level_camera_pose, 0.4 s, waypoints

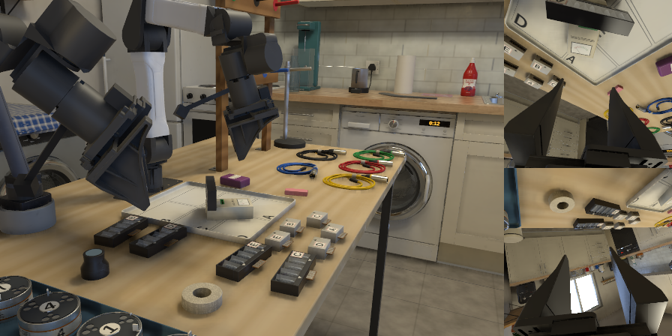R -145 182 547, 72 65 24, -22 -11 97, 58. L -25 196 879, 29 96 7, -13 -3 99, 66. Camera 336, 0 26 97, 100 -2 0
R464546387572565524478489597058 L494549470529596507487497599066

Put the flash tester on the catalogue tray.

done
